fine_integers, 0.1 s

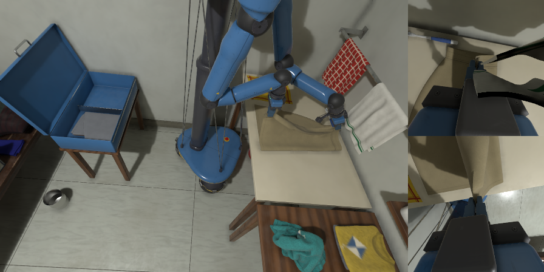R 280 -103 469, 13 5 -99, 38 -93 0, 7. L 655 69 400, 54 22 -81, 38 -93 0, 6. Base. Camera 192 -914 1215, -17 56 -81, 90 42 10
27960,-10315,46860,-30496,-5993,-2124,708,65518,6886,40018,-28276,-5555,-9132,607,0,0,0

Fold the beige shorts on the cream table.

27812,-10122,46951,-30523,-6001,-2148,679,65367,7105,40152,-28263,-5560,-9234,595,-205,396,3
